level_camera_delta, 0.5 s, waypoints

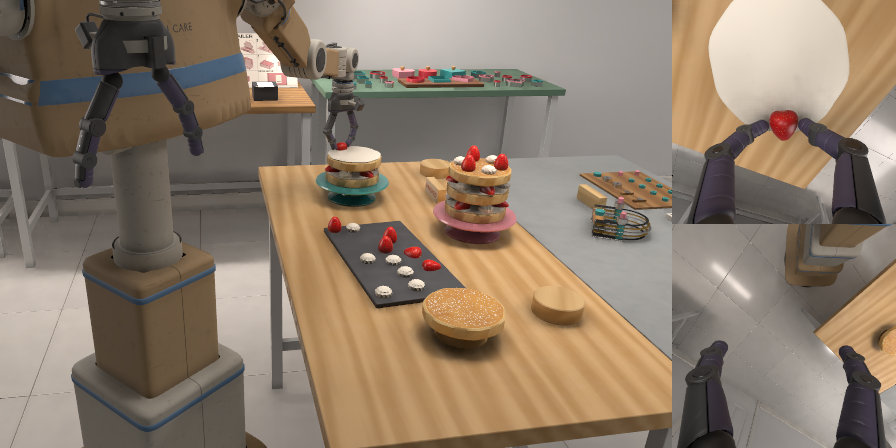R -204 222 678, 0 100 0, 61 0 79, 126, tips 0 -74 146, 0 74 147. L 29 522 1780, 0 100 0, -76 0 -65, 34, tips 0 25 146, 0 -26 147. Base. Camera 1522, 1 40 92, 100 -3 0

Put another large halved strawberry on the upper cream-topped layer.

R500500500500500500500i500500500 L500498500500500500517t500509500i500492500 B500500500
